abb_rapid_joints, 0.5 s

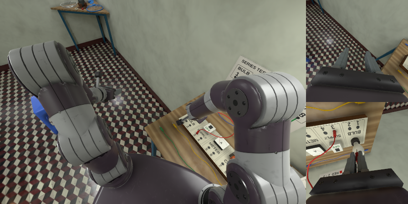R joints -28 17 16 124 85 -24 -25, 441 -90 177, 52 -18 -83, 55 82 16, 11. L joints 47 7 20 131 114 40 26, 414 377 249, 80 -1 -61, -1 -100 0, 50. Torso joints 713. Base. Camera 12 25 781, 58 18 -80, 31 -95 0
T_ROB_R: MoveAbsJ [-27.6,17.2,16.2,124.4,84.7,-23.7,-25.4], vmax, fine, tool0;
T_ROB_R: g_MoveTo 10.6;
T_ROB_L: MoveAbsJ [47.0,6.7,19.8,130.6,114.1,39.9,26.5], vmax, fine, tool0;
T_ROB_L: g_MoveTo 49.7;
Set_torso [713.2];
Set_base [0.0,0.0,0.0];

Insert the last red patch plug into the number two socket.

T_ROB_R: MoveAbsJ [-31.3,29.6,26.3,115.4,70.9,-29.9,-17.0], vmax, fine, tool0;
T_ROB_R: g_MoveTo 0.0;
T_ROB_L: MoveAbsJ [47.0,6.8,19.8,130.6,114.0,40.0,26.6], vmax, fine, tool0;
